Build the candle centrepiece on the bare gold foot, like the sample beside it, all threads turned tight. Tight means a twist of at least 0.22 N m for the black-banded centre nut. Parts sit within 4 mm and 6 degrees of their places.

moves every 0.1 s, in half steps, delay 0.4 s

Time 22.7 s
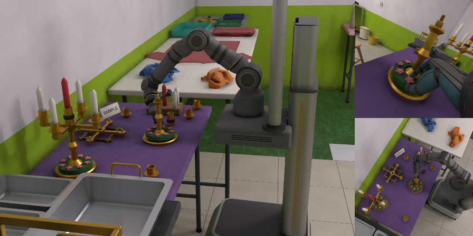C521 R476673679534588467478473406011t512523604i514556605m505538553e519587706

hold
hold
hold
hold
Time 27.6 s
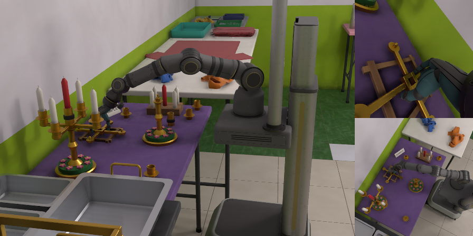C521 R410677683500600500402500482036t512506604i513573605m505536562e509604683

Rt501501500i501497500
Rt501508499i501491498m500500498
Rt502513498i502486497m500500497
Rt501508499i501493499
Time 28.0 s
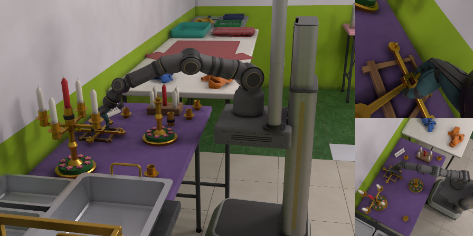C521 R410677682500600500402500482024t512513604i513565605m505536562e509604683

Rt501511499i501491499m500500497
Rm500500497
Ri500490498
hold
Rt500510498i501489498m500500497
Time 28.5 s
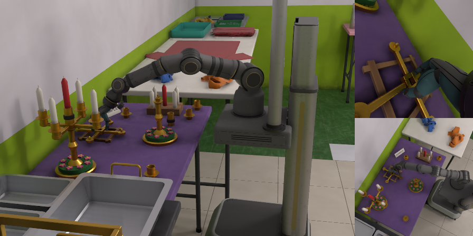C521 R410677683500600500402500482023t513514604i513563605m505537560e509604683

hold
hold
R502474500m500501498
R507446496
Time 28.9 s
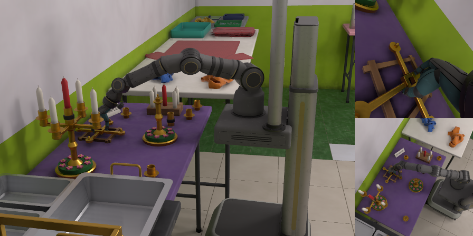C521 R410676683500600500402500482023t513514605i512563605m505537557e509604683

R521410482t500512498i501488498
R539388468t500514498i501486498
R555376454500498500500t501516497i502484497e561410461
R562374447t501518496i502482495
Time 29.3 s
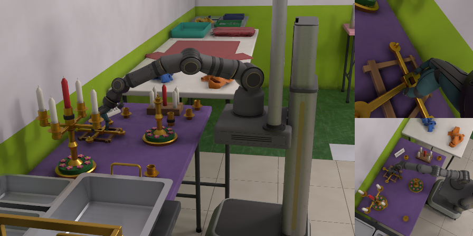C521 R410676682500600500402500482023t513514604i513563605m505537554e509604683

R565374444t502520495i502479494
R569374445t502522495i502478494
R576378449500498500500
R586384453t502523494
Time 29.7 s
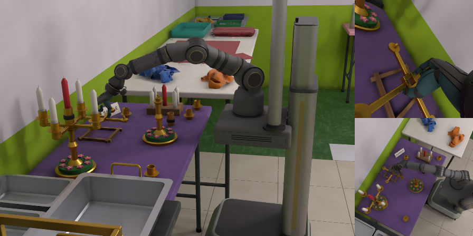C521 R416658677500600500402500482023t512515604i513563606m505538553e517590679

R602398463
R617416475500498498500
R632450498
R640484516
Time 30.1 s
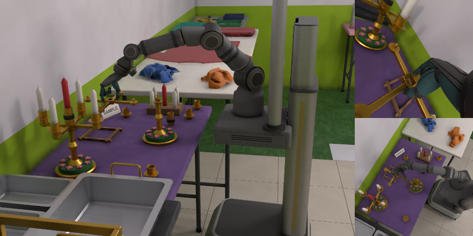C521 R428635667499600500402499481023t512515604i512562605m505538553e531576674

R635512529499498498500
R622526530
R587532521500498498500
R552534513
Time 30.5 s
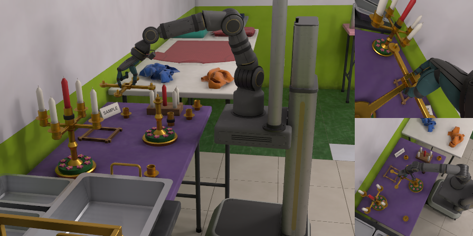C521 R449620662499600500402499480022t512515604i512563605m505538553e552564679

R521524505
R507510504
hold
hold
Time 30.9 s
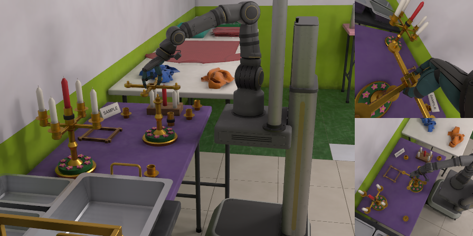C521 R472624666500600499402499479022t512515604i512563605m505538553e569560701

hold
hold
hold
R500500502
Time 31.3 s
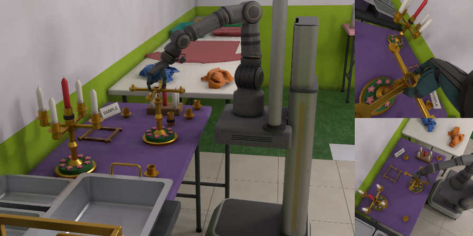C521 R474627667500600500402500479022t512515604i512563605m505538553e570561703

R501504502498498500500
R502508500496498499500
R502510500
R501510502496500499500
R501510502
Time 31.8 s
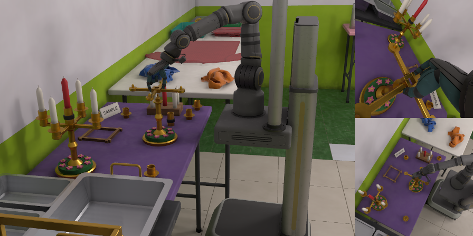C521 R474627667500600500402500479022t512515604i512563605m505538553e570560703

R500510502
R500510502
R500510502
R500508502
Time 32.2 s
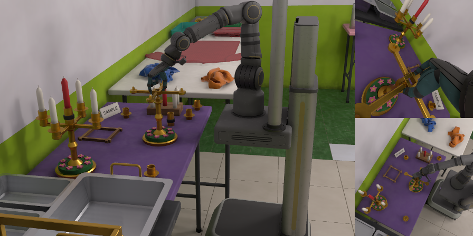C521 R475629667501600497402500478022t512515604i512563605m505538553e570561703

R500508500
R500510500
R500510502
R500510502
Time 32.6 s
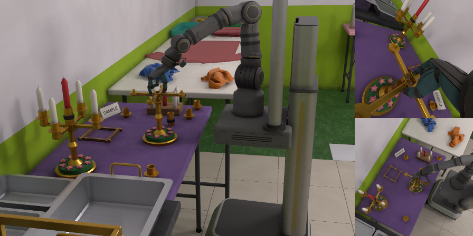C521 R475632667501600497402500478022t512515604i512563605m505538553e569560703

R500510502
R500510502
R500510502
R500510502
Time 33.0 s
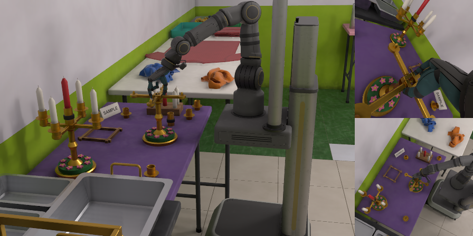C521 R475634667501600497402500478022t512515604i512563605m505538553e569560702

R500508502
hold
hold
hold
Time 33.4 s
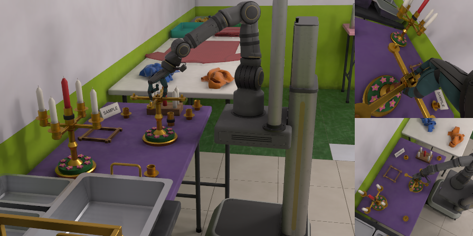C521 R475636667501600497402500478022t512515604i512563605m505538553e568560701

R500502500500498500500t501517496i502483496
Rt500506499i501494499
Rt500499500i500501500
Rt500499500i500501500
Rt500498500i500502500
R500500502t500498500i500502500
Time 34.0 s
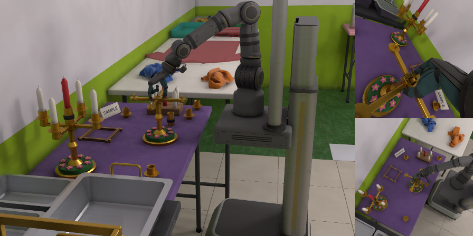C521 R475637667501600497403500478022t512515604i512563605m505538553e568560701

Rt500495500i500505500m500500501
Rt501492500i500509500m500499505
Rt501494500i500507500m500500505
Rt501497500i501503500m500500505
R500496502m500500505
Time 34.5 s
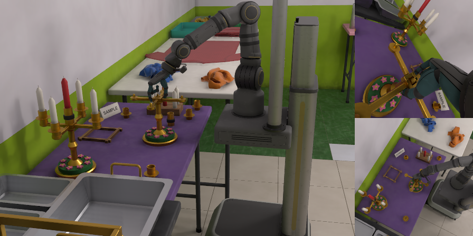C521 R475637667501600497403500477027t512512604i512566605m505538553e568560700

R500474502i500499500
R500452502t500501500
R500440502m500500501e512504526
R500446502
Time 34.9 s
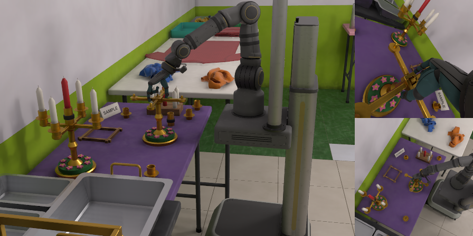C521 R475637667501600497403500477037t512506604i513573605m505537559e568560701

R500464502
R500484502
hold
hold
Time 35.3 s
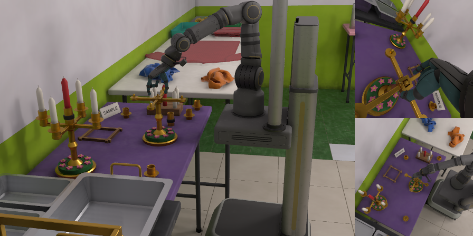C521 R475629667501600497403500477036t513506604i512572605m505537562e570561703

hold
hold
hold
R498502501
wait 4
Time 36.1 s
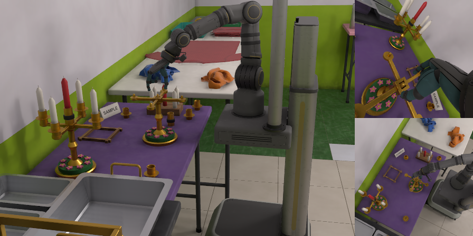C521 R475626667501600497403500477036t513506604i512572605m505537562e570561705

Rt500498500i501502500m500500504
Rt500493501i503508501m499504520
Rt500487500i505511500m499524537
Rt500486499i505514499m498544538
Rt500489498i505509498m498544524
Ri503506499m502533508
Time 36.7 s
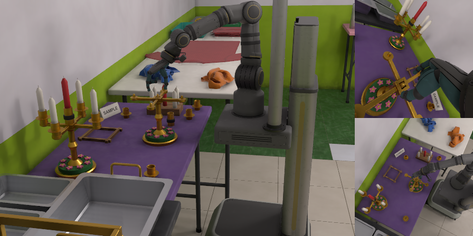C521 R475626667501600497403500477036t513506604i513573605m505537563e570561705

Rm502517500
hold
hold
hold
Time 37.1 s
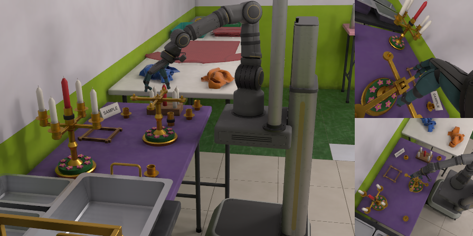C521 R475626667501600497403500477076t512492604i518587605m503573605e570561705

R506490508500492500500t500503501i500495501m500497500
R517482516500482500500t500508501i500489501m500491500
R533482533500464500500t500511501i500486501m500488500
R547490544500446500500t500512501i500488500m500488500
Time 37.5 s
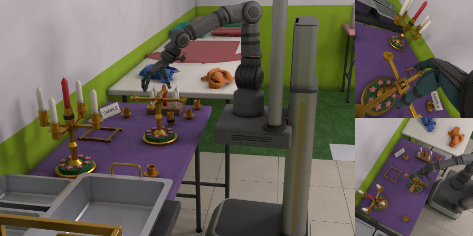C521 R475626667501600497403500477081t512489603i520589604m505589605e570561705

R555498553500434500500t500511500i500496500m500489500e523550617
R558500556500430500500t500505500i500496500m500495500e516562619
R554502557500430500500t500504500m500496500e508570609
R548504555502430500500t500502500e500570593
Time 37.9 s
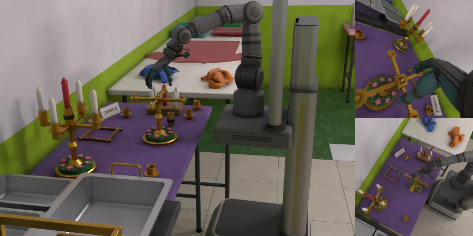C521 R479624671501600498407500463068t512498604i520577606m505580605e573562711

R538508555502428500500t501510500i500495500m500495500
R528512554502428500500t500501500i501500500m500499500
R515518555500430500500t500508500i500495500m500496500
R502524558500430500500t500497500i500502500m500502500
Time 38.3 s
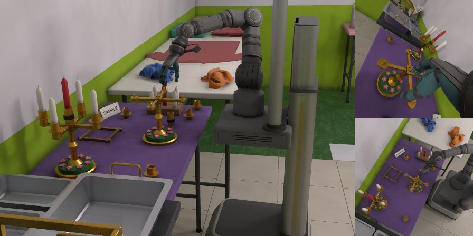C521 R489624681501600498432499427054t512505605i520572605m505572605e576573732

R486532558502430500500
R472540555502430500500
R466548547501430502500i500501500
R467554541501434502500e414550508
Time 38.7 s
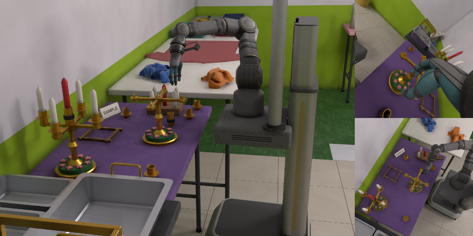C521 R494627691501600499472499404045t513511605i520569606m505569605e572585745

R471560534502448500500
R477564525502466500500
R484568517e478514499
R491572512e490508500
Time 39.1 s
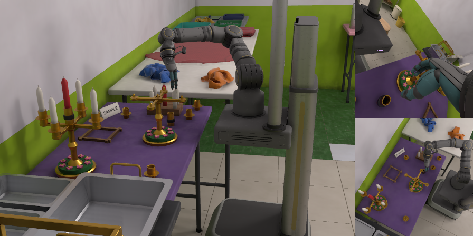C521 R490634701500600499517499401051t513508605i520571606m505571605e558594749

R496576507e495512503
R498576501500500500500e496508501
R500566500e494502499
R500552500e495498497
